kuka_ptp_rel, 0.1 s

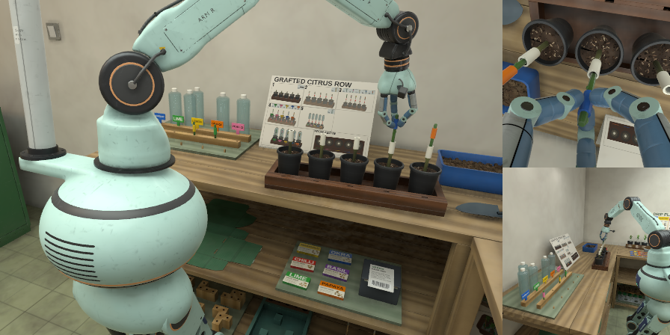R joints 51 43 69 8 51 -125, 433 -518 222, 18 -16 -97, 35 93 -9, 8, tips 0 -11 146, 11 6 146, -10 6 146. Torso joints 306. Base. Camera -594 -481 474, 86 33 -39, 36 -93 2

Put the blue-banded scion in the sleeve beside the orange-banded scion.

PTP_REL {A1 -0.05, A2 0.20, A3 0.11, A4 0.01, A5 -0.32, A6 0.01}
GRIP(0.0)
